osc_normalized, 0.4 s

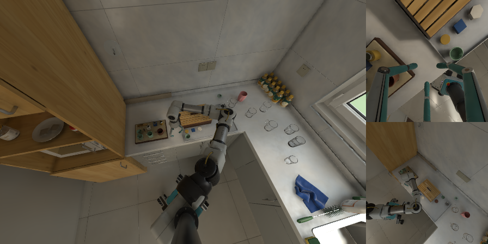R 434 -352 96, 0 0 -100, -96 26 0, 61, tips 0 -37 200, 32 18 199, -32 18 200. Base. Head -46 59. Camera 50 -59 1074, 36 -37 -86, -72 -70 0

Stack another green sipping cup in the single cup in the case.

[-0.377, -0.298, -0.086, 0.002, 0.013, 0.113, 0.30, 0.000, 0.000, 0.000, 0.000, 0.000, 0.000, 0.000, 0.000, 0.000, 0.000, 0.000, 0.000, 0.000, 0.000]
